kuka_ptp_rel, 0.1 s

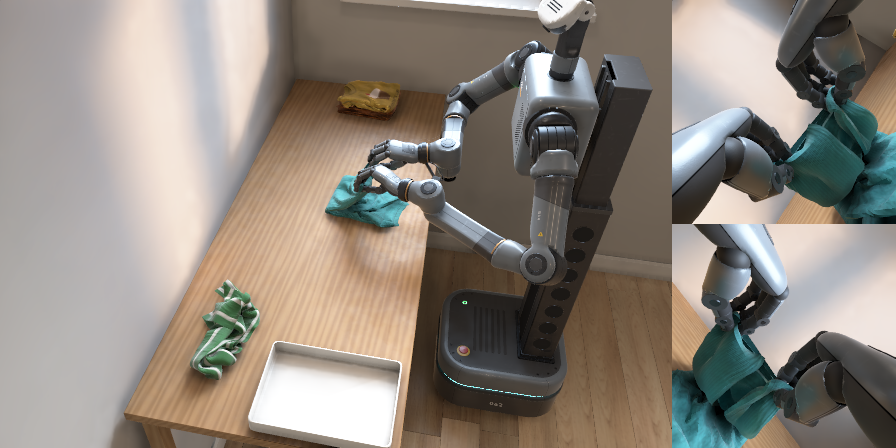R joints 39 29 -80 111 -40 -85 78, 517 42 126, 71 -12 -69, 70 24 67, 0, tips 18 44 121, 25 60 125, 6 60 124, -13 54 121. L joints -7 48 -29 123 -34 -19 56, 537 153 125, 71 -11 -69, -58 47 -67, 0, tips 17 -45 120, 25 -60 125, 6 -58 124, -13 -53 121. Torso joints 685. Base. Camera 376 1527 1208, 13 -74 -66, -98 -18 1

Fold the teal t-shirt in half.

R: PTP_REL {A1 -0.45, A2 -0.06, A3 -1.39, A4 -0.28, A5 -2.12, A6 -0.36, A7 0.79}
R: GRIP(0.5)
L: PTP_REL {A1 -2.91, A2 -2.36, A3 1.32, A4 0.05, A5 -2.71, A6 2.14, A7 -0.47}
SET_torso({t1 -0.9})
